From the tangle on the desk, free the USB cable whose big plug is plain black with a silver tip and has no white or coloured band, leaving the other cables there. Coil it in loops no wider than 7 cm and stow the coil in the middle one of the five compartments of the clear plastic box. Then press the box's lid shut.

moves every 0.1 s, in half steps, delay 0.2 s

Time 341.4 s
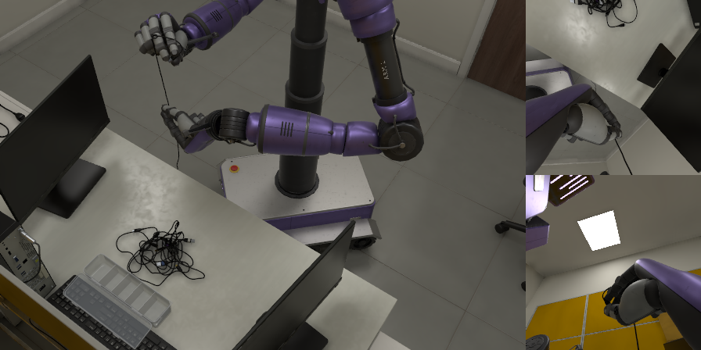C551 R439761577520490402459409501001t527566718i541594720m511592718r482574598l461573589e515792734 L429819576433500574506400506000t526428719i531407720m511421610r482425598l461426589e605776514

Lt501506498i497488501m500501510r500501507l502504508
Lt502521499i497480501m500504514r501506512l502506511
Lt502525500i497481501m499501514r500503513l501503511
R503500501 Lt501523500i498484500l501501507
Lt500509500i499493499m500500504r500500504l501500503
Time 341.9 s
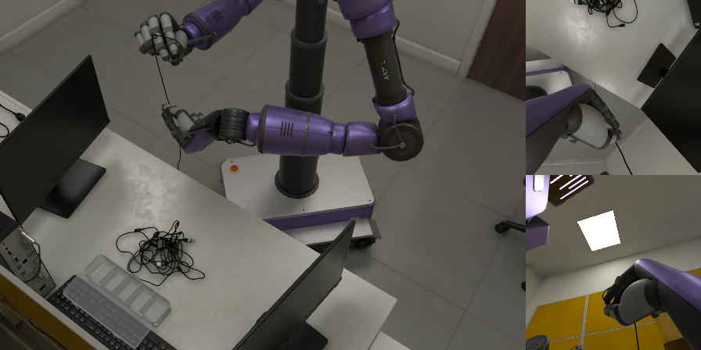C551 R439760577520490402459409501001t527566717i541594720m511593718r482574598l461573589e515792734 L429819576433501574506400506011t526445717i527390720m511425625r483430610l462432600e605776514

Lt500501500m500500502r500500503l501500502
Lr500500502
Lt500498500
hold
hold
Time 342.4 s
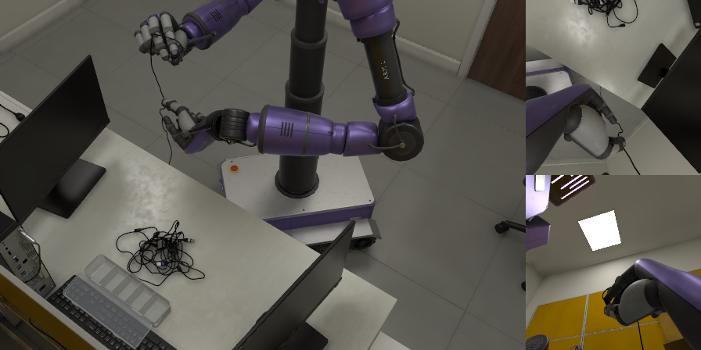C551 R439760577520491402460409500001t527566717i541594720m511593718r482574598l461573589e515792734 L429819576433501574506400506023t526453717i527384719m511424630r483430616l463432604e605776514

hold
hold
Lm499500500
hold
L504500500
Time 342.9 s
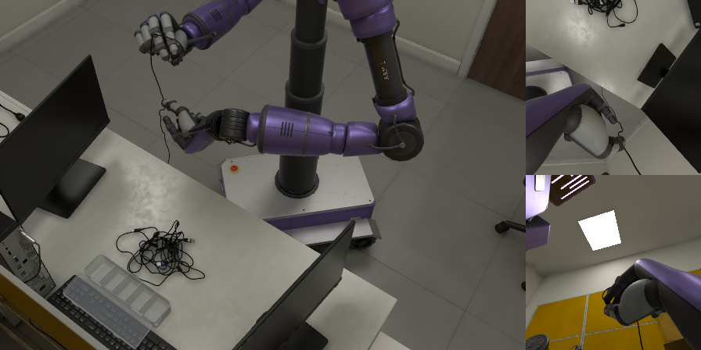C551 R439760577520491402460409500001t527566717i541594720m511593718r482574598l461573589e515792734 L429819576433501574506400506023t527453717i527384719m511424630r483429616l463432604e605776514

L513500490497502506500
L522500478495504512500
L529500470494504515500
L528500468495502516500
L526498472494504517500i501500500
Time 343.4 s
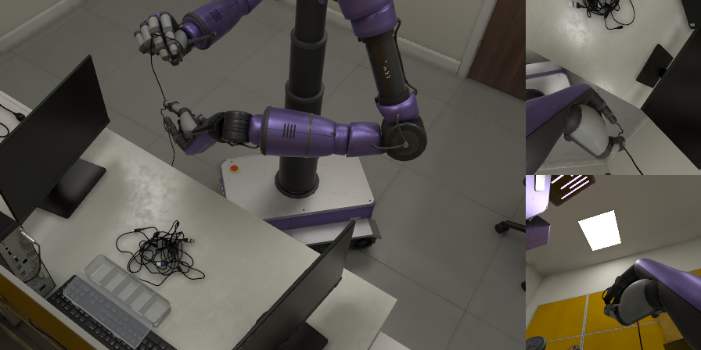C551 R439760577520491402460409500001t527566717i541594720m511593718r482574598l461573589e515792734 L432819573435499576512401508023t527453717i527384719m510424630r483429616l463432604e610772511

L522494474491504521500
L514488483490506526500m499500500
L505480493487506530500
L496474497486506533500
L495472498486506533500m499500500
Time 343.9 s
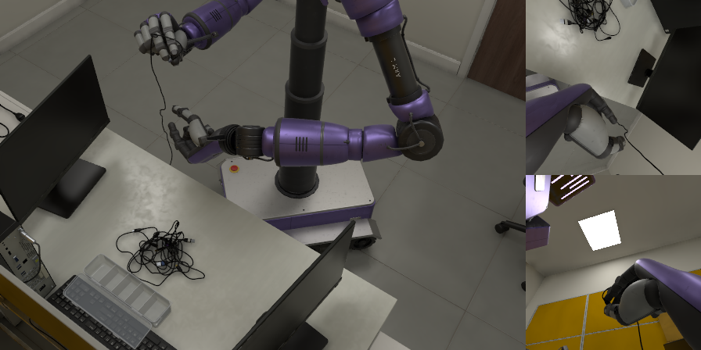C551 R439760577520491402460409500001t527566717i541594720m511593718r482574598l461573589e515792734 L437816567440491580536408516023t527453717i528384719m510424630r483429616l463432604e616767506

L495474498486506533500
L495472498486506533500i501500500m499500500
L494472501486506533500m498500500
L492472502486506533500i501500500
L492472502486506533500i501500500
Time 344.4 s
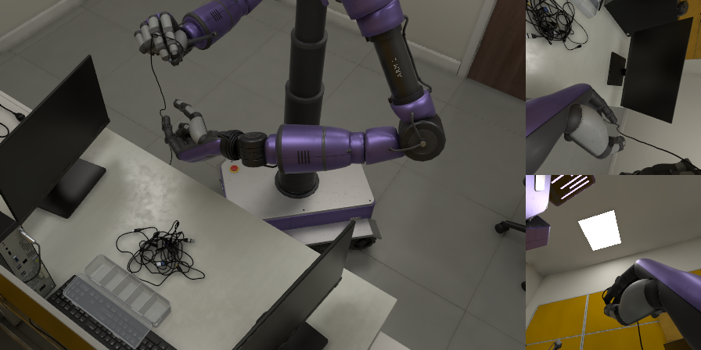C551 R439760577520491402460409500001t527566717i541594720m511593718r482574598l461573589e515792734 L435809567450485585563426524023t527453717i529384719m509423630r483429616l463432604e616768509

L494472501488508532500i502499500
L493472499489508534500m499500500
L493470499487506535500
L492470502487506535500
L492470502488506532500m499500500
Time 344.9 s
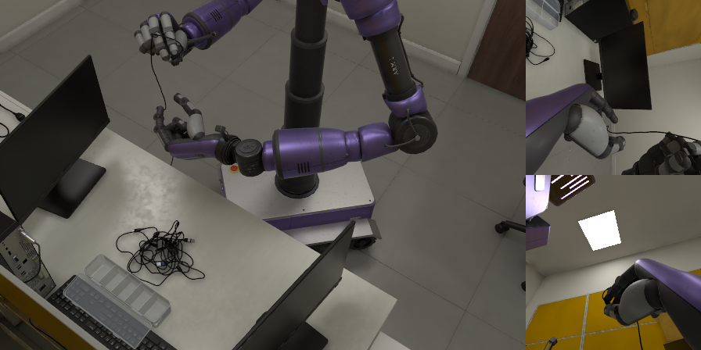C551 R439760577520491402460409500001t527566717i541594720m511593718r482574598l461573589e515792734 L434802567461482590583450526023t527453717i532384719m507423630r483429616l463432604e612776524

L492470502488508532500i501500500
L492470502488508532500
L491470500489508534500m499500500
L494472501488508532500
L494476501490506526500
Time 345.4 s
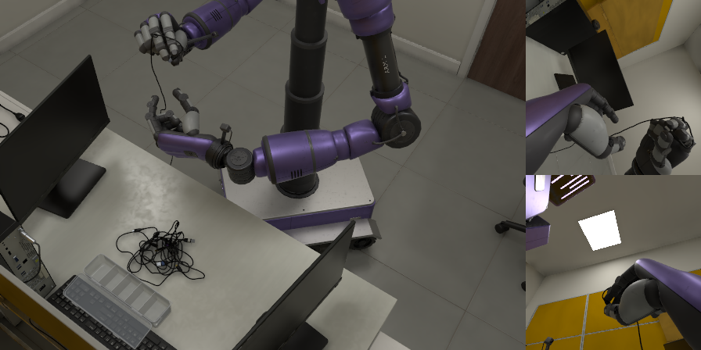C551 R439760577520491402460409500001t527566717i541594720m511593718r482574598l461573589e515792734 L432794568473484595595481524023t527453717i534384719m506423630r483429616l463432604e602783534

L497484502494504517500m499501500
L501492502498502508500
Li501500500m498500500
hold
hold
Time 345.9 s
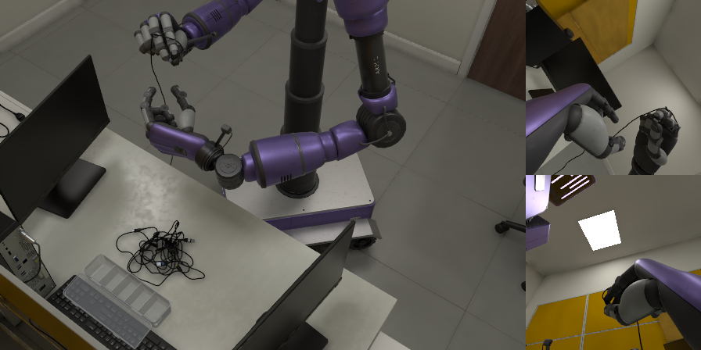C551 R439760577520491402460409500001t527566717i541594720m511593718r482574598l461573589e515792734 L431790568479487597598500521022t527453717i534384719m505424630r483429616l463432604e596786536

hold
Lm499500500
L503498501i501500500m498500500
hold
hold
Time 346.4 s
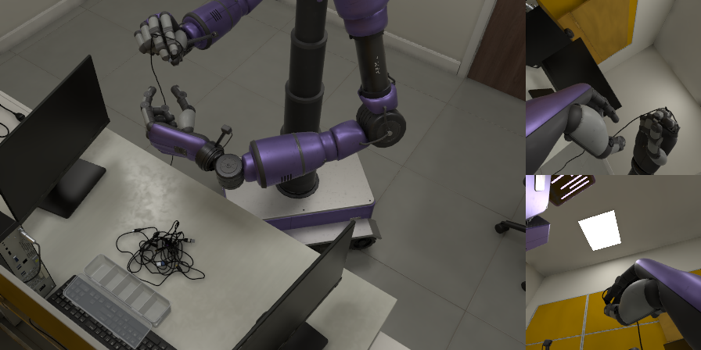C551 R439760577520491402460409500001t527566717i541594720m511593718r482574598l461573589e515792734 L431790568479486597598500521022t527453717i537384720m503424630r482429616l463432604e596786536

Li499499500
hold
hold
Li499500500
hold
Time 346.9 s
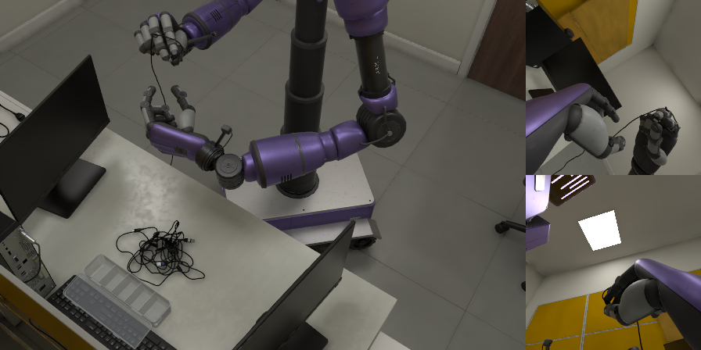C551 R439760577520491402460409500001t527566717i541594720m511593718r482574598l461573589e515792734 L431790568479486597598500521023t527453717i537384720m503424630r482429616l463432604e596786536

hold
hold
hold
hold
hold
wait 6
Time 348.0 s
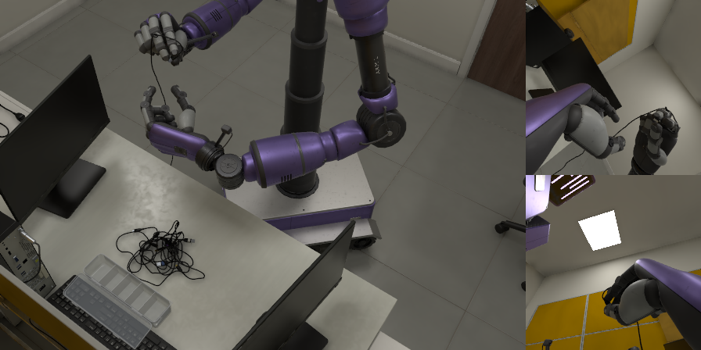C551 R439760577520491402460409500001t527566717i541594720m511593718r482574598l461573589e515792734 L431790568479486597598500521023t527453717i537384720m503424630r482429616l463432604e596786536

hold
hold
hold
hold
hold
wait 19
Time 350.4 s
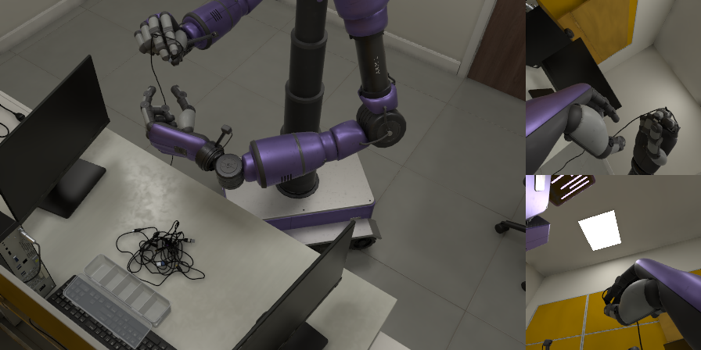C551 R439760577520491402460409500001t527566717i541594720m511593718r482574598l461573589e515792734 L431790568479486597598500521023t527453717i537384720m503424630r482429616l463432604e596786536

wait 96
L503502501i497495500
L500522500t500496500i497503500
L497548499i498506500
L496570497i498507499
L495582498t500497500i499508499m500499501
L496588500t500497500e441510485
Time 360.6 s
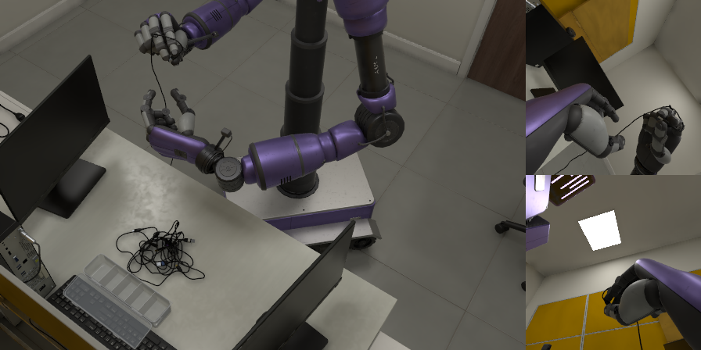C551 R439760577520491402460409500001t527566717i541594720m511593718r482574598l461573589e515792734 L430799567479486597598500521018t527449717i536384720m503425629r482429616l463432604e593787538

L496586500e442504466
L496582500t500496499i499501498m500499500r500500499l501500499e442506475
L495572503496500497500t499499500i498498499m500499501r500501500l501500500
L495548516i498502500r500500501
L495524524t500498500i499497500m500499500r500500499e470502487
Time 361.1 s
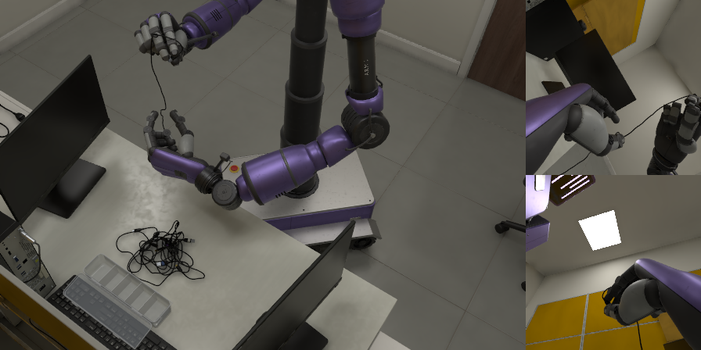C551 R439761577520491402460409500001t527566717i541594720m511593718r482574598l461573589e515792734 L428822567480484597598501521013t527445717i536387718m503425629r482430615l463432604e582789538

L495508528t501487496i501509497m500499496r500499495l500499496e483498473
L496500530t502477493i502519494m500501494r500500495l501499495e485500481
L496496530t502479493i502519494m499501494r500500495
L497494527t501488496m500501494r500499495l501499496
L500494516t501495499i500504499m500500494r500499495l501499496
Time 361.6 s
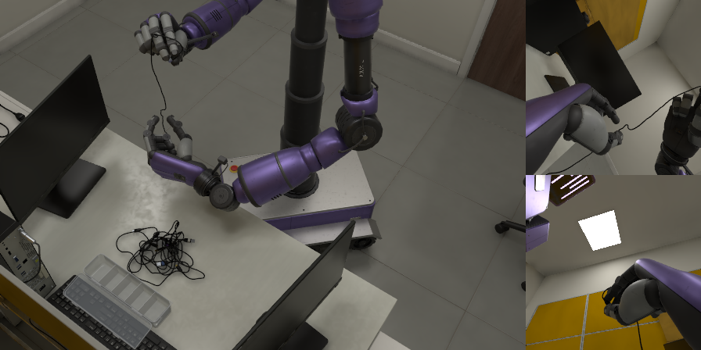C551 R439760577520491402460409500001t527566717i541594720m511593718r482574598l461573589e515792734 L426825575480485597598500520000t528425711i538402714m503425624r483430610l463431600e581789537

Lt498522507i496484506m500499508r500500507l500501506
Lt498516506i494480505m501499510r500501508l500502507
Lt499502502i495494502m502499504r500500503l500501503
Lt500507501i495499501m503499503r500500502l501500502
Lt500508501i497503501
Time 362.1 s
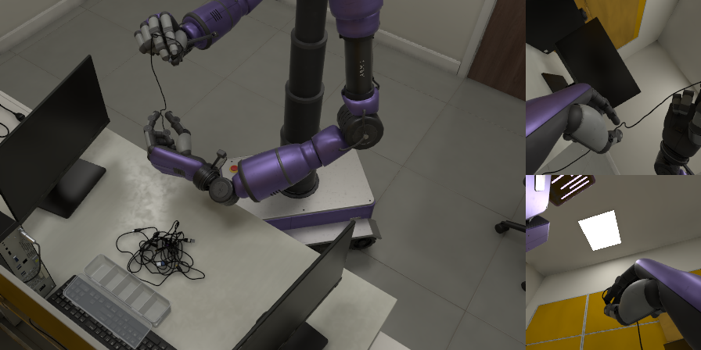C551 R439760577520491402460409500001t527566717i541594720m511593718r482574598l461573589e515792734 L426825576479486597598500521007t526439717i535387719m504425628r483430615l462432603e582789538

Lt500506501i499495500m500499503r500500502l501500502
Lt501492498i501504498m499499497r500499496l500499496
Lt501482495i502512495m499501494r500500495l501499495
Lt502480494i503517495m499501494r500500495
Lt501485495i502513496m499500494r500500495l501499496
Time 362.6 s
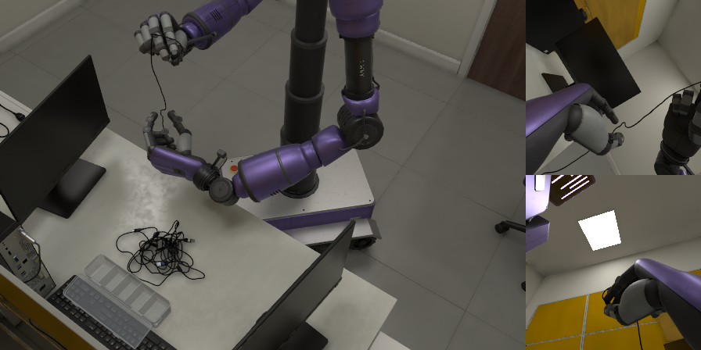C551 R439760577520491402460409500001t527566717i541594720m511593718r482574598l461573589e515792734 L426825576479486597598500521005t527437716i533389718m506424627r483429613l463431602e582789538

Lm500500494r500499495l501499496
Lt500497499i500503499m500500495r499499495l501499496
Lt500502501i500498501m500500495r499499495l500499496
Lt498517506i497480505m500500499r500500499l500500499
Lt498512506i497485505m501499513r500501511l500502510
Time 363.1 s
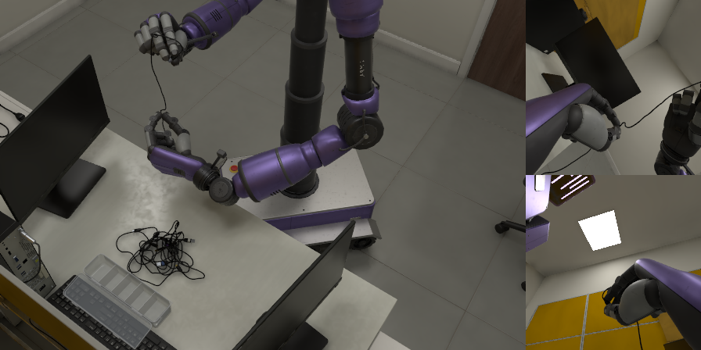C551 R439760577520491402460409500001t527566717i541594720m511593718r482574598l461573589e515792734 L426825577479486597598500521000t528423711i535402714m506425618r483429606l463429595e582789538

Lt498507504i496489503
Lt499498501i497498501
Lt500495500i498500500l501500502
Li499501500
Li500503499m499499501
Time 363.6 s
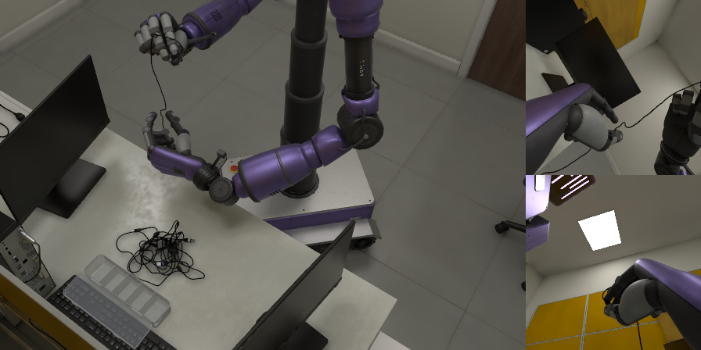C551 R439760577520491402460409500001t527566717i541594720m511593718r482574598l461573589e515792734 L426825577479486597598500521003t526433717i531383720m507424629r483430616l462431605e582789538

Lt500497500
Li500502500
Lt500498500i500500501m499500501
Lt500498500
Li500502499m498499501
Li500504499
Li501503499
Li501500500
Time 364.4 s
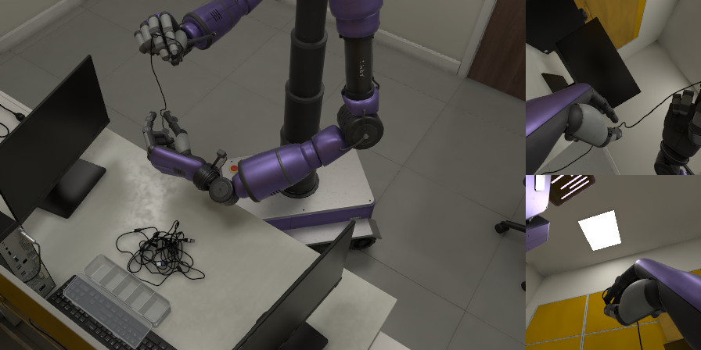C551 R439760577520491402460409500001t527566717i541594720m511593718r482574598l461573589e515792734 L426825576479486597598500521000t526428718i535385719m505424629r483430616l463431605e582789538

Lm498500501
Lt500502500
Li499499500
Lt500497499i499499499m499500499r500500499l500500499
Lt500501500i499495500m499500500r500500499
Lt500499500i499498500r500499500
Li499497501r500500501l501500500
Li499498500
Lt500499500
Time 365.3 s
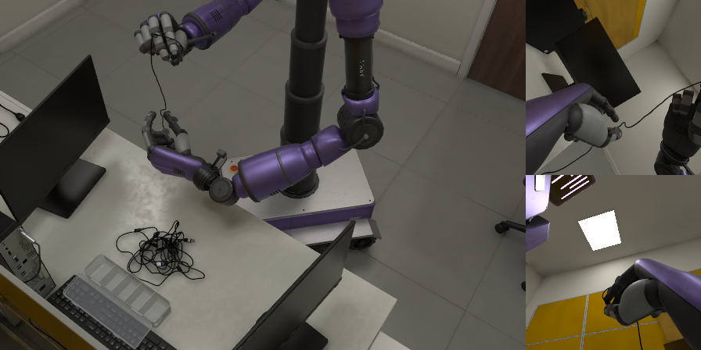C551 R439760577520491402460409500001t527566717i541594720m511593718r482574598l461573589e515792734 L426825576479486597598500521000t526427717i536379719m503424629r483430616l463431604e582789538

hold
Lt500501500i499496500
Lt501491497i500506498m500499497r500499496l500500497
Lt502482493i501517496m500501494r500500495l501500495
Lt502477491i502522494m500501494r500500495l501499495
Lm500501494r500500495l501499496
Lt501492497i499508498m501500494r500499495l501499496
Lt501493497i497507498m503500494r500499495l501499496
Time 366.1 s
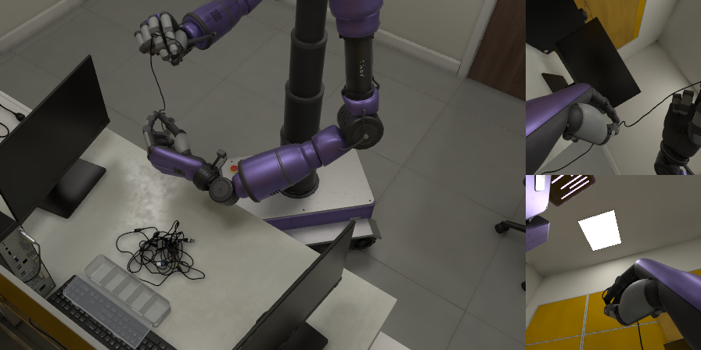C551 R439760577520491402460409500001t527566717i541594720m511593718r482574598l461573589e515792734 L426825576479486597598500521000t528411711i538393716m504425622r483429609l463430598e582789538

Lt501492497i496508498m503500494r500499495l501499496
Lt501491496i496509497m503500495r500499495l500499496
Li497510497m503499495r500499495l500499496
Li498510497r499499496l500499496
Lt503491496i498510497m502498497r499498497l500499497
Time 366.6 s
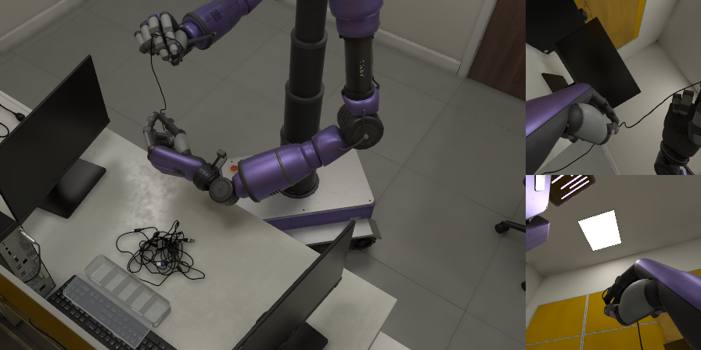C551 R439760577520491402460409500001t527566717i541594720m511593718r482574598l461573589e515792734 L426825576479486597598500521000t526411711i533392716m508425614r483428602l463429592e582789538

Lt501517506i495487503m501499502r499499502l500500502
Lt502513506i496492503m500500518r500502516l501504515
Lt502511506i497493503m500501518
Ll501502510
Lt500499500i499503500
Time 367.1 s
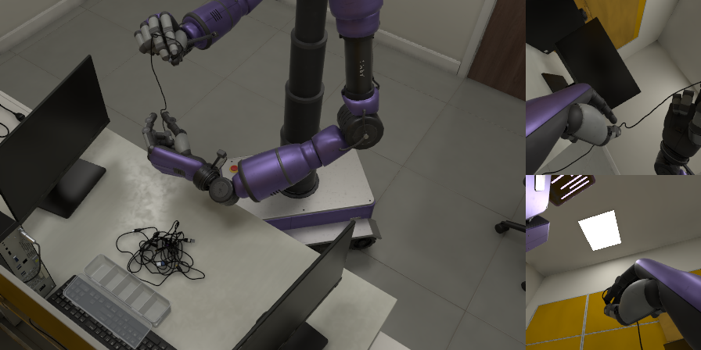C551 R439760577520491402460409500001t527566717i541594720m511593718r482574598l461573589e515792734 L426825577479486597598500521000t526424717i528382719m510425626r483430613l463432602e582789538

Li499505500m501499501
Lt499503500m500499501
Lt500504500i500505500
Li501506500
Li501506500
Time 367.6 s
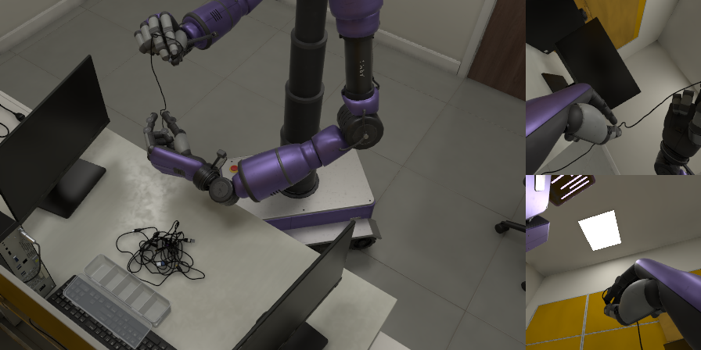C551 R439760577520491402460409500001t527566717i541594720m511593718r482574598l461573589e515792734 L426825576479486597598500521000t526426718i527387720m510424629r483430615l463432604e582789538

Li501506500m499500500
Li501506500
Li501506500
Li501506499
Lt500497500i500506499
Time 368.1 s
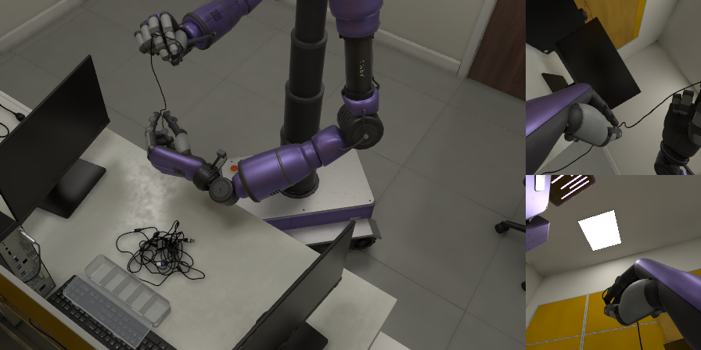C551 R439760577520491402460409500001t527566717i541594720m511593718r482574598l461573589e515792734 L426825576479486597598500521000t526427717i530397720m509424630r483430615l463432604e582789538

Li500505500
Lt500497500i499503500
Lt500497500i500504500m501500500
Li500505500
Li499506500
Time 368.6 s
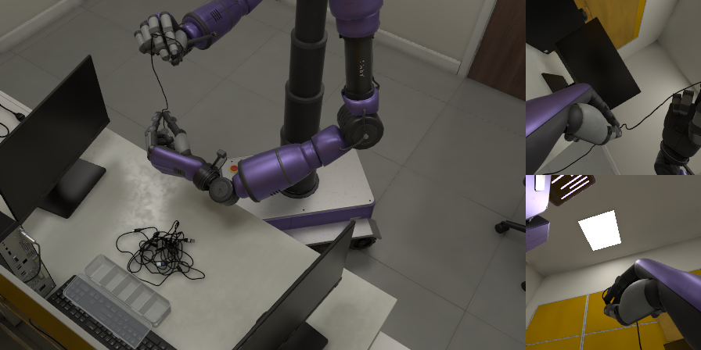C551 R439760577520491402460409500001t527566717i541594720m511593718r482574598l461573589e515792734 L426825576479486597598500521000t526426718i529402720m510424630r483430615l463432604e582789538

Li500507499
Li500508498
Lt501491497i501510497r500500499l500500499
Lt502481493i503519493m501500495r500499496l501499496
Lt503471489i505528489m501501494r500500495l501499495
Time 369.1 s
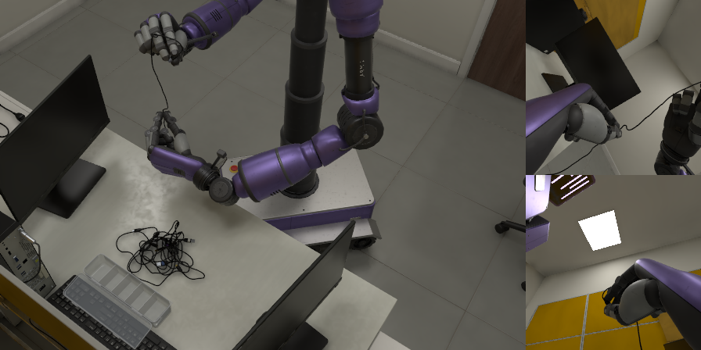C551 R439760577520491402460409500001t527566717i541594720m511593718r482574598l461573589e515792734 L426825576479486597598500521000t526427719i528405721m510424630r483430615l462432604e582789538

Lt503469488i505530488m501501494r500500495l502499496
Lm500500494r500500495l501499496
Lm500500494r500499495l501499496
Lm500500495r500499495l500499496
Lm500500495r500499495l500499496
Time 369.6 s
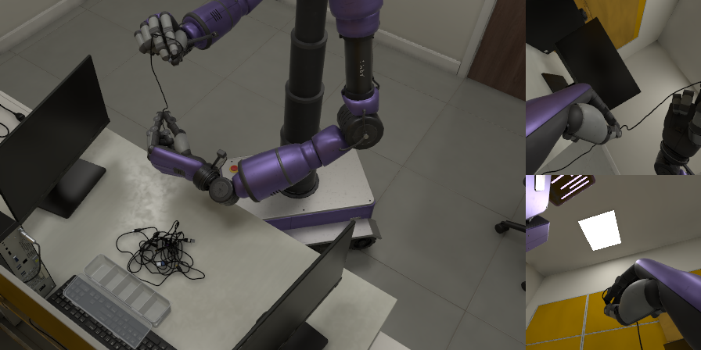C551 R439760577520491402460409500001t527566717i541594720m511593718r482574598l461573589e515792734 L426825576479486597598500521000t526426718i528406720m511424619r483429607l463430596e582789538

Lm500500495r499499495l500499496
Lm500500495r499499495l500499496
Lm500499496r499499496l500499496
Lm500498497r500498497l500499497
Lm500498498r500497498l500499498
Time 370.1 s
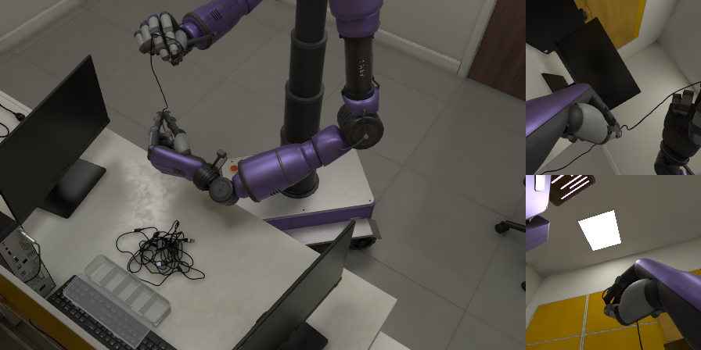C551 R439760577520491402460409500001t527566717i541594720m511593718r482574598l461573589e515792734 L426825576479486597598500521000t526426718i528406720m511424612r482428599l462428590e582789538

Lm500498498
Lr499498499
hold
hold
Lt503473490i505526490m500501502r500500501l501501501
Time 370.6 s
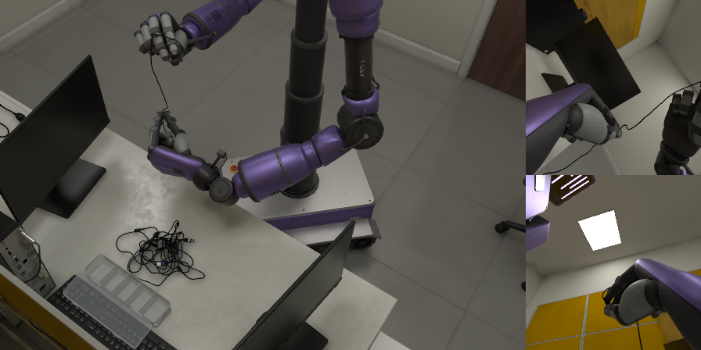C551 R439760577520491402460409500001t527566717i541594720m511593718r482574598l461573589e515792734 L426825576479486597598500521000t526426718i528406720m511421610r482425598l461427589e582789538

Lt502489495i503512495m500501503r500500505l501500505
Lt501507499i500496499m500501510r500504515l501502508
Lt500508499i497487501m500502511r500502510l501503508
Lt499514500i497490500l501502506
Lt500510501m500500504r500500504
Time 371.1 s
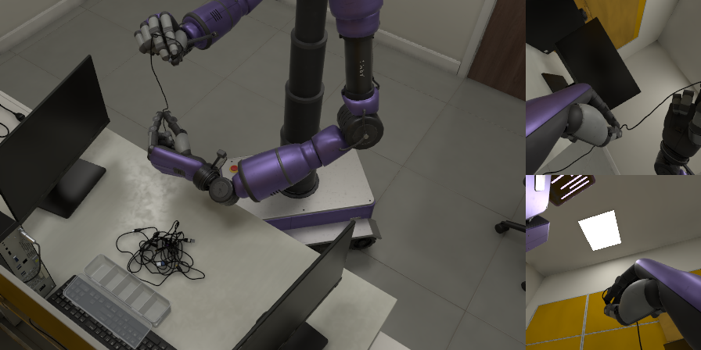C551 R439760577520491402460409500001t527566717i541594720m511593718r482574598l461573589e515792734 L426825577479486597598500521000t527433717i528398720m511423621r483428610l462430598e582789538

Lt500505500i500500499m499500504r500502505l500500503
Lm499500504r500502505l500500503
Lt500499500m499500504
Lm500500504r500500501l501501502
L502498503
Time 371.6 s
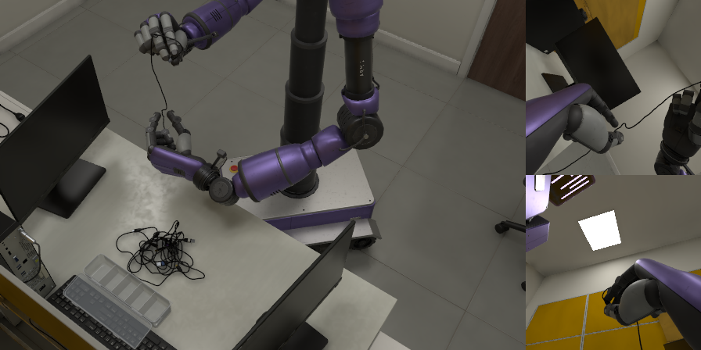C551 R439760577520491402460409500001t527566717i541594720m511593718r482574598l461573589e515792734 L426825577479486597598500521003t526440718i527397720m511423627r483430616l462430602e582789538

Lm500500502l501501502
L501496506m500500501
L501494506
L501496506
L502498503
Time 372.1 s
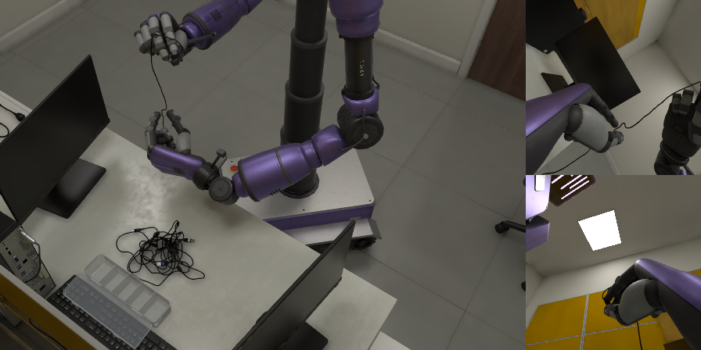C551 R439760577520491402460409500001t527566717i541594720m511593718r482574598l461573589e515792734 L425824577479486597598500521003t526439718i527397720m511424630r483430616l462431604e582789538

hold
hold
hold
hold
hold
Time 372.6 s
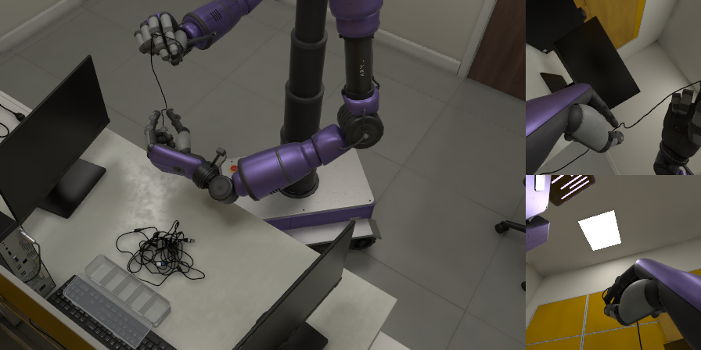C551 R439760577520491402460409500001t527566717i541594720m511593718r482574598l461573589e515792734 L425824578479486597598500521003t526439718i527397720m511424630r483430616l462431604e582789538

hold
hold
hold
Lt500497500i500502500
Lt500495500i501505500
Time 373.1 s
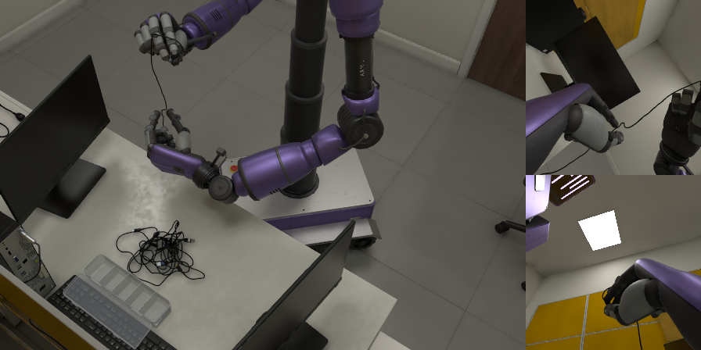C551 R439760577520491402460409500001t527566717i541594720m511593718r482574598l461573589e515792734 L425824578479486597598500521002t526439718i527397720m511424630r483430616l462431604e582789538

Lt500495500
Lt500495500i501505500
Lt499495500i500505500
Lt500495500i500505500
Lt500495500i500505500
Lt500494500i501506500
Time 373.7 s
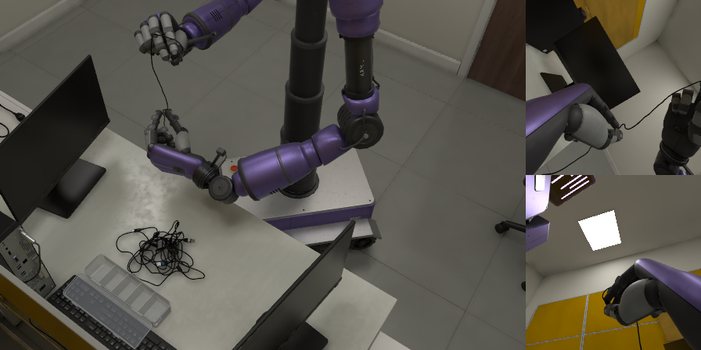C551 R439760577520491402460409500001t527566717i541594720m511593718r482574598l461573589e515792734 L425824578479486597598500521000t526432718i528404720m511424630r483430616l462431604e582789538

Lt500493499i501507499
Lt500493498
Lt501482494i503517495m500500496r500499496l501500497
Lt502472490i504526490m500501494r500500495l501499496
Lt503467488i506531488r500500495l501499496
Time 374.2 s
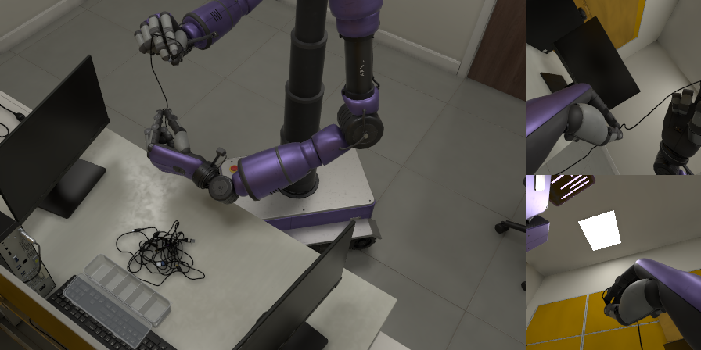C551 R439760577520491402460409500001t527566717i541594720m511593718r482574598l461573589e515792734 L425824578479486597598500521000t526432719i528406721m511424630r483430616l463431604e582789538

Lt503467488m500500494r500500495l501499496
Lm500500494r500499495l501499496
Li505529488m500500495r500499495l501499496
Lm500500495r500499495l500499496
Lm500500495r499499495l500499496
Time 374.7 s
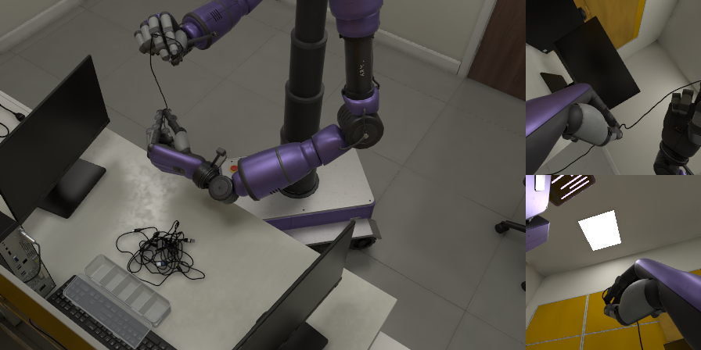C551 R439760577520491402460409500001t527566717i541594720m511593718r482574598l461573589e515792734 L425824578479486597598500521000t526430719i529408720m511424620r483429607l463430597e582789538

Lm500500495r499499495l500499496
Lm500499495r499499496l500499496
Lr500498497l500499497
Lm500498497r500498498l500499498
Lm500498498r500497498
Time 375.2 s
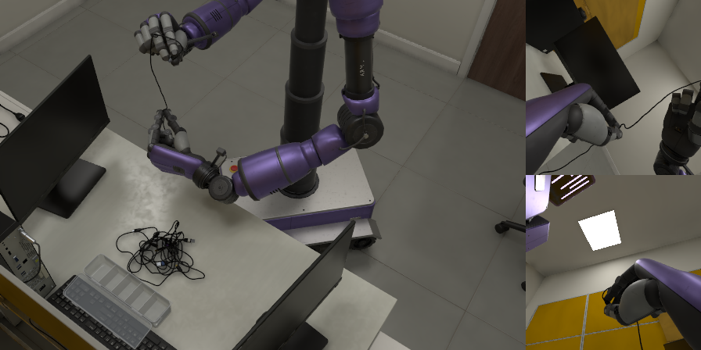C551 R439760577520491402460409500001t527566717i541594720m511593718r482574598l461573589e515792734 L425824578479486597598500521000t526430719i529408720m511423611r483428600l462427590e582789538

hold
Lr499498499
Li505530488
hold
hold
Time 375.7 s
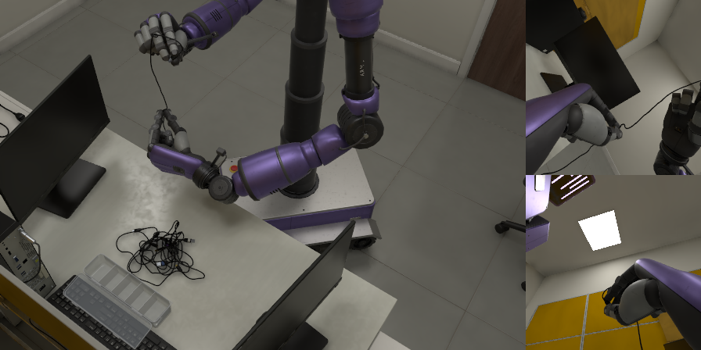C551 R439760577520491402460409500001t527566717i541594720m511593718r482574598l461573589e515792734 L425824578479486597598500521000t528429719i532408721m511421610r482425598l461427589e582789538

hold
Li494528488
hold
Li498529488
hold
